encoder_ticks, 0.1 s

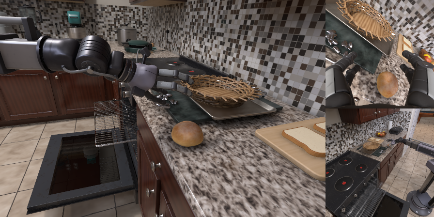R joints 62 63 64 34 -33 15, 493 -686 462, 66 -60 -46, -34 -78 53, 104, tips 19 -60 146, 18 60 147, -18 60 147, -18 -60 147. Torso joints 807. Camera 11 -863 658, 82 37 -44, 43 -90 5
2757,63,64,2430,1670,2215,104,19,-60,146,18,60,147,-18,60,147,-18,-60,147,807

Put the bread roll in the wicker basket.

2802,64,65,2496,1633,2291,104,18,-60,146,18,60,147,-18,60,147,-18,-60,147,809
